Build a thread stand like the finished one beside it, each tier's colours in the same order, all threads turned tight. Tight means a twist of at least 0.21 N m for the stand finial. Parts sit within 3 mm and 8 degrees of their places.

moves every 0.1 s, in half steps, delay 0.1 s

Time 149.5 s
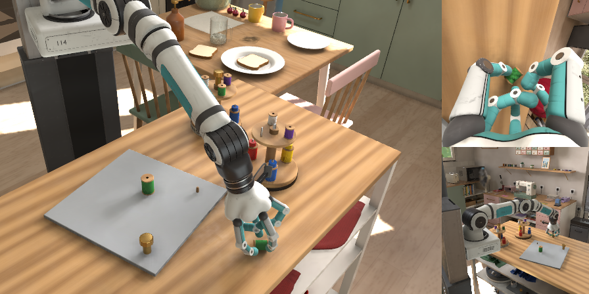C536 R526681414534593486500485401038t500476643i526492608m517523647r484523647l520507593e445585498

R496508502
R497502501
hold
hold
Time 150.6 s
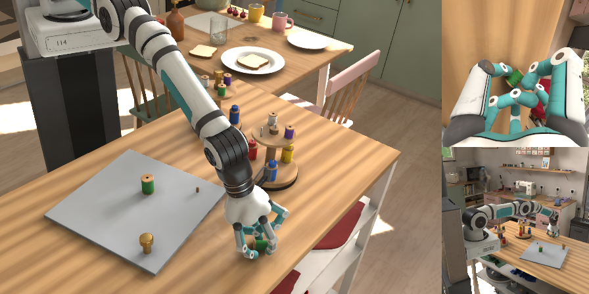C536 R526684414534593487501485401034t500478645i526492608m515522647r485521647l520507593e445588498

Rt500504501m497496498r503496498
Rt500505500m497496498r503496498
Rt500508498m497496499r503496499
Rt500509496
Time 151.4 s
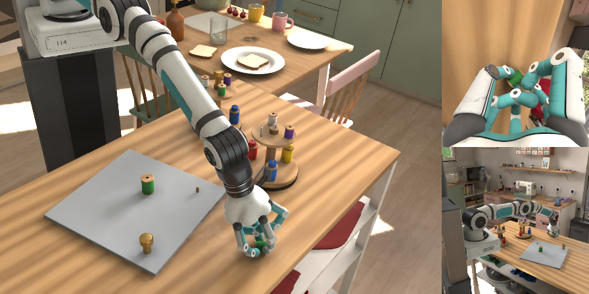C536 R526684414534593487501485401023t500483646i526492608m512517646r488518646l520507593e445588498

R496496502
R495488504
R492478505
R479462508
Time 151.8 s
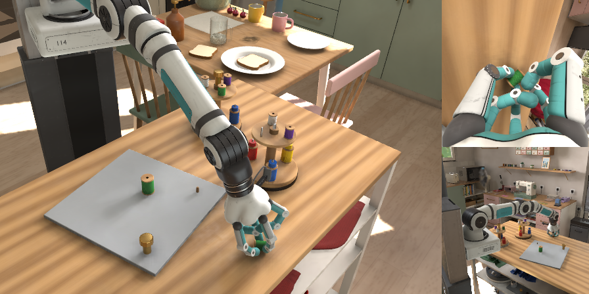C536 R526683414534593487501485401023t500483647i526492608m511517645r489517645l520507593e445587498

R461454513
R446458518
R436472524
R431482523
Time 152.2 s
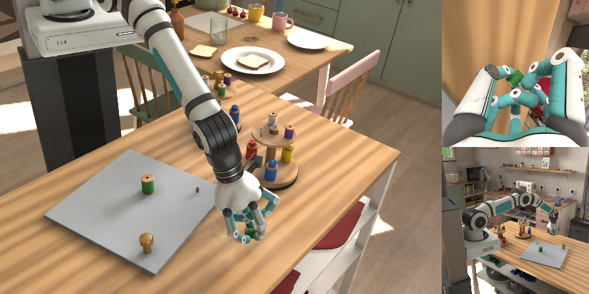C536 R519675417534593486501485401023t500483647i526492608m511517645r489517645l520507593e443569498

R430486522
R431488521
R431490521
R430492522
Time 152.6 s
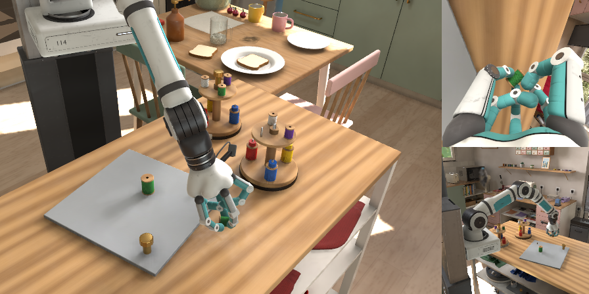C536 R504672421535593486501485401023t500483647i526492608m511517645r489517645l520507593e436554499

R430492522
R428494521
R429496520
R431500521
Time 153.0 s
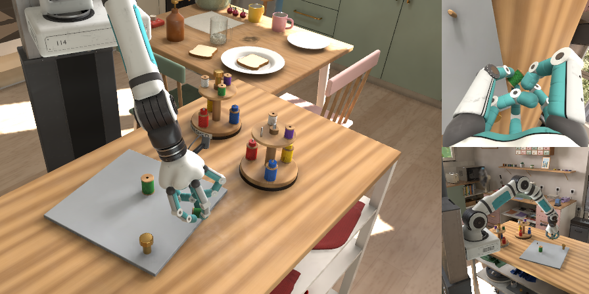C536 R489671426535593486501485401023t500483647i526492608m511517645r489517645l520507593e429544500

R433506520
R446516518
R459526512
R476528509
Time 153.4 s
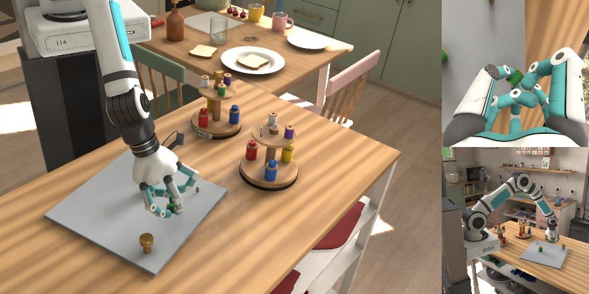C536 R476673430535593486501485401023t500483647i526492608m511517645r489517645l520507593e423539501

R485522505
R492512502
hold
hold
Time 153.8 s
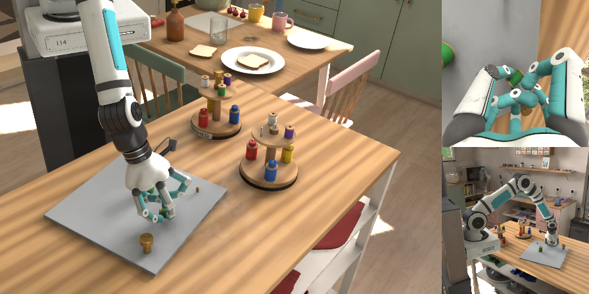C536 R472678431534593487501485401023t500483647i526492608m511517645r489517645l520507593e423541499

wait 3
R499498502
hold
R499498502
hold
hold
R499502502
R499506502
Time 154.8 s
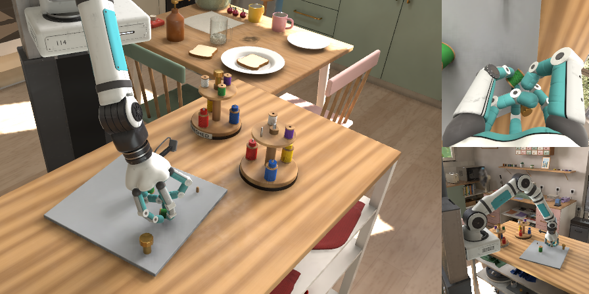C536 R473678431534593487501485401023t500483647i526492608m511517645r489517645l520507593e423541499

R497508501
R497508501
R497508501
R499506502
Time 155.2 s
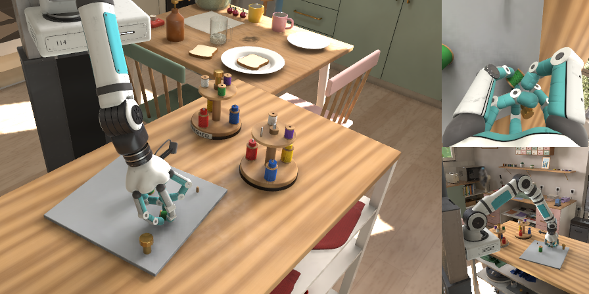C536 R473680431534593487501485401023t500483647i526492608m511517645r489517645l520507593e423542498

hold
R497500501
hold
hold
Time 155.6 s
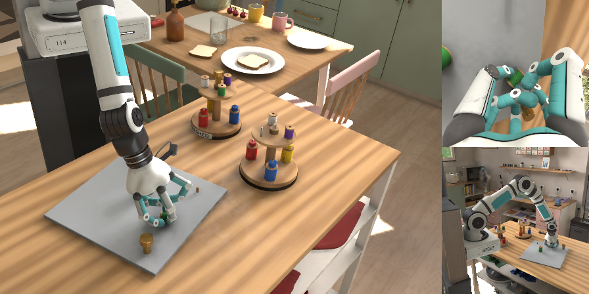C536 R473681431534593487501485401023t500483647i526492608m511517645r489517645l520507593e423543498

Rt500496500m502502500r498502500
Rt500495501
Rt500495500
Rt500495500m502502500r498502500
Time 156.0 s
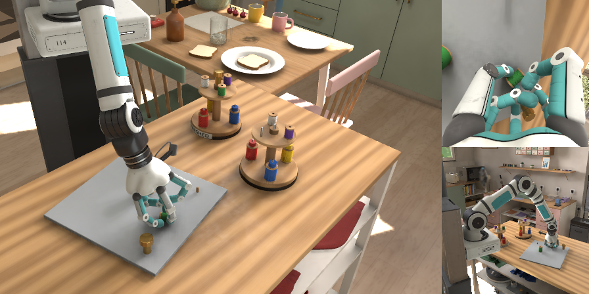C536 R472681431534593487501485401027t500480647i526492608m512518645r487518645l520507593e423543498

Rt500495500m502502500r498502500
Rt500495500m502502500r498502500
Rt500495500m502503500r498503500
Rt500495500m502503500r498503500
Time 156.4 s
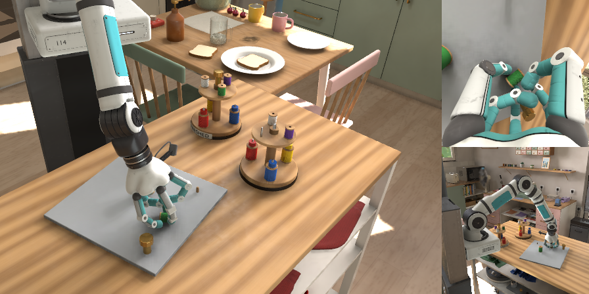C536 R472681431534593487501485401034t500475647i526492608m515520645r485521645l520507593e423543498

Rt500495500m502503500r498503500
Rt500495500m502503500r498503500
Rt500495500
Rt500495500
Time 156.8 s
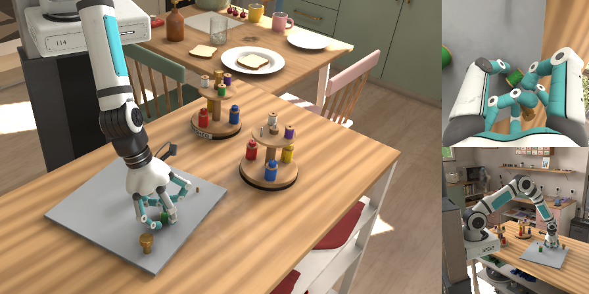C536 R472681431534593487501485401042t500470646i526492608m517523645r483524645l520507593e423543498

R500498500t500495500
R502498501504502509500t500495500
R503498502506504520500t500496499
R506498501506506528500t500500499
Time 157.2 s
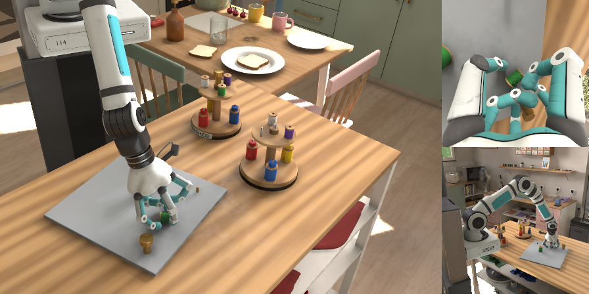C536 R473681431530595488501487401048t500464646i526492608m518525645r482525645l520507593e424543498

R506498499509506531500t500504499
R504498498509506534500t500506500m500500501r500500501
R504498498509506534500t500505501
R504498498509506531500
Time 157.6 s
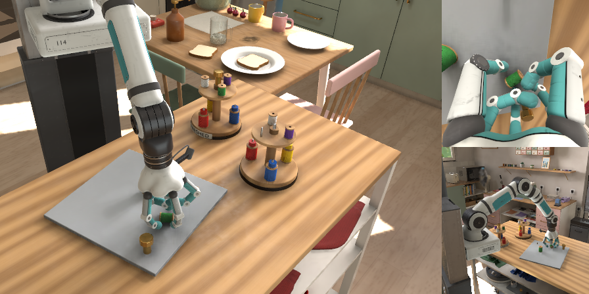C536 R474681431506600494499494400046t500468645i526492608m518525646r482525646l520507593e430548499

R503498499508504529500t500501502
R503498499506504525500t500500501
R501498498505502519500t500501500
R500498500503500511500t500502499
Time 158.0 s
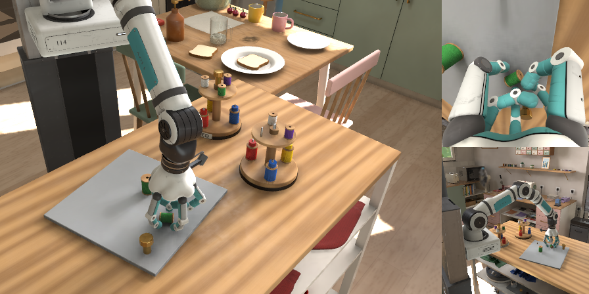C536 R474681431486599499496499400045t500469647i526492608m518525646r482525646l520507593e437556498

hold
hold
Rt500503502m498498501r501497501
hold
Rt500503502m498497500r502497500
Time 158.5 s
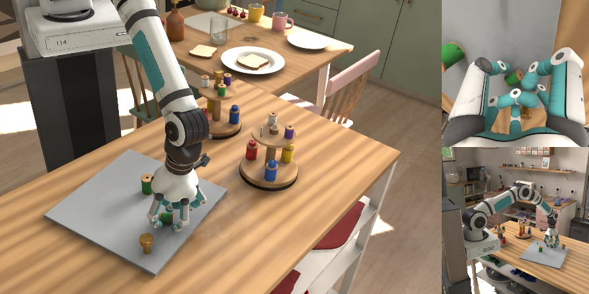C536 R474681431483598500497499400043t500472646i526492608m518524647r482525647l520507593e438558498

Rt500505500m497495498r503496499
Rt500506499m497495498r504495498
Rt500507499m497496498
Rt500507498m497496499r503496498
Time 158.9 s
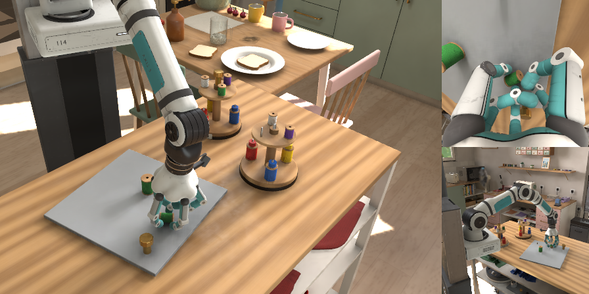C536 R474681431483598500497499400032t500477648i526492608m514520646r485520646l520507593e438558498

Rt500507498m497496499r503496499
Rt500508497r503496499
Rt500509497m498496498
Rm498495498r503495498
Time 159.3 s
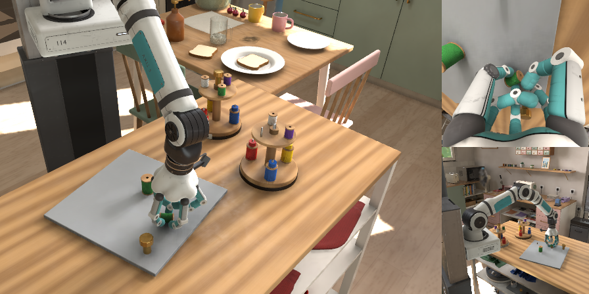C536 R474681431483598500497499400025t500482647i526492608m512518646r488518646l520507593e438558498

hold
Rt500507496
Rr502495498
hold
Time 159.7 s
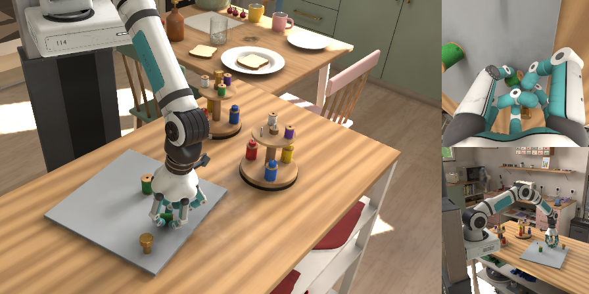C536 R474681431483598500497499400024t500483647i526492608m512518646r488518646l520507593e438558498

R497500501
hold
hold
R494490501500500496500
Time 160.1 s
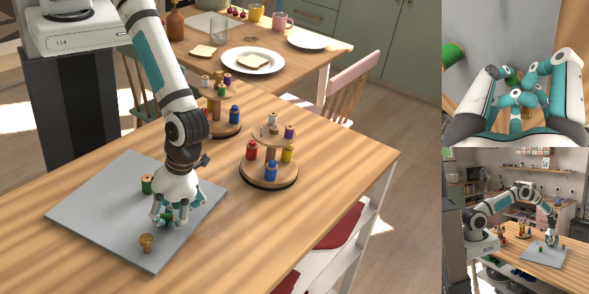C536 R474681431483598500497499400024t500483647i526492608m512518646r488518646l520507593e438559498

R494478501500500488500
R494466501500500477500
R496462502500500469500
R496468502499500464500
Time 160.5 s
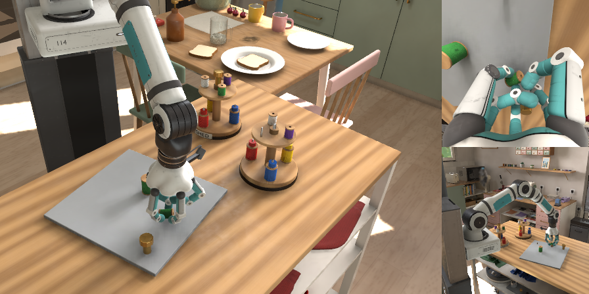C536 R474676431495600500497500400024t500483647i526492608m512518646r488517646l520507593e435553499

R497480501499500464500
R497488501499502464500
R497492501500500462500
R497494501500500462500
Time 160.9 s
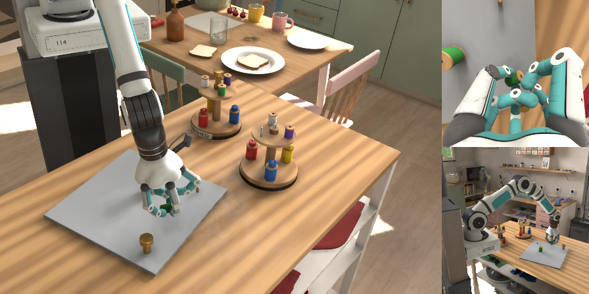C536 R475673431521598499496500400024t500483647i526492608m512518646r488517646l520507593e427544499

R497496501500500462500
R499498502497500463500
R499500502497500463500
R499502502500500462500
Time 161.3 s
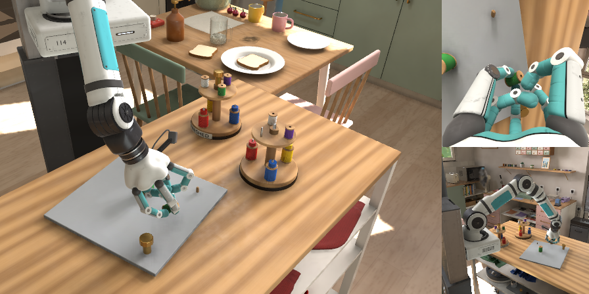C536 R476672431547588498496500400024t500483647i526492608m512518646r488517646l520507593e420542497

R500504500500500462500
R500506500498500461500
R499506502497500463500
R497510501498500466500
